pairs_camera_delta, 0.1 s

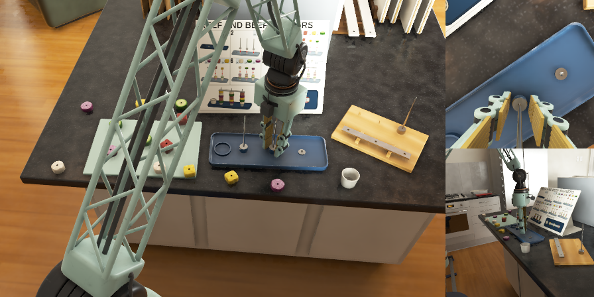R 154 -11 1294, 1 65 76, 70 54 -46, 35. Camera 1018, -1 -65 -76

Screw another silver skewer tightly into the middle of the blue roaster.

grip=-35
